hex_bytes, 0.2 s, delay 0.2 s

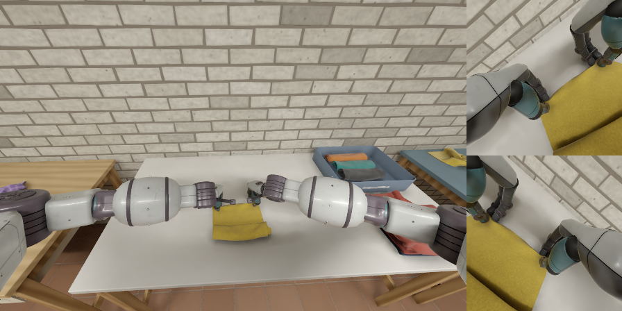R 102 684 504, 0 100 -1, -26 1 96, 1, tips 22 51 151, 30 72 153, 6 71 153. L -73 684 482, 1 100 -1, -3 -1 -100, 5, tips 22 -48 152, 30 -72 154, 6 -74 154. Base. Head 0 38. Camera 1504, 0 61 79, 100 0 0

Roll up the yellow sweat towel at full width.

8027F77ED800800800FFF80481A7FB7FB7E37F280A7F07FE8097FE7F6800800800FFF80E7A07CA8008397D680C81C7F1800800800800800
